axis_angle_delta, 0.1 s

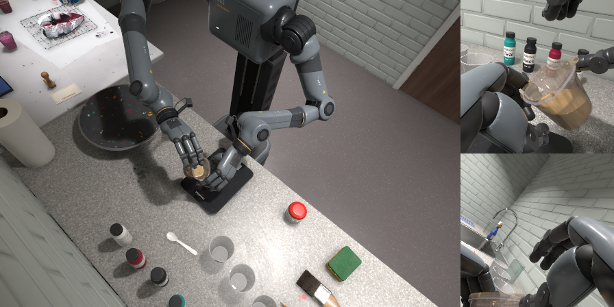R 599 275 206, 23 70 -67, 21 64 74, 44, tips 14 13 124, 26 73 125, 6 73 124, -15 74 121. L 571 285 96, 51 -53 -68, -79 -60 -12, 23, tips 17 -35 120, 27 -85 125, 6 -66 122, -15 -78 121. Camera 878 575 928, -44 -29 -85, -67 74 9

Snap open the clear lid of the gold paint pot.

right position: 2.7 1.6 -0.7; rotation: 0.68 -0.40 0.62 0.4; gripper: 1.8; thumb: 0.4 2.4 -0.4; index: 0.0 -0.1 0.0; middle: 0.0 0.0 0.0; ring: 0.0 0.0 0.0
left position: -0.1 -0.7 0.3; rotation: 0.69 -0.60 -0.41 2.0; gripper: 1.2; thumb: 0.2 -0.9 -0.3; index: -0.1 1.5 -0.1; middle: 0.0 0.5 -0.1; ring: 0.0 0.2 0.0
